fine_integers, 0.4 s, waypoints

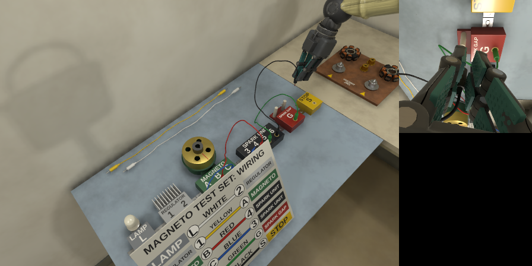R 656 -645 952, 8 34 -94, -93 37 6, 11. Camera 371 102 1626, 45 -38 -81, -71 -70 -7
65591,-64527,95247,-15918,23796,3489,1095

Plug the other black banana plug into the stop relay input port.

59177,-71503,89967,-19371,20292,3678,5
